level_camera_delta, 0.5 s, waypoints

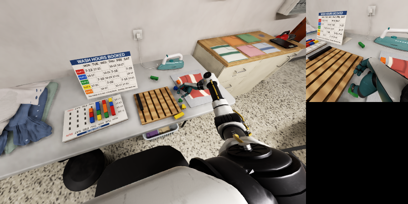R 223 609 510, -53 79 -31, -50 0 87, 30, tips 15 24 124, 24 69 125, 7 70 126, -10 40 66, -21 39 59. Base. Head -17 52. Camera 1419, 1 81 58, 100 -1 0

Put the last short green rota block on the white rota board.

R500500500500500500501t500500500i500500500r500500500l500500499 B500500475 E500499
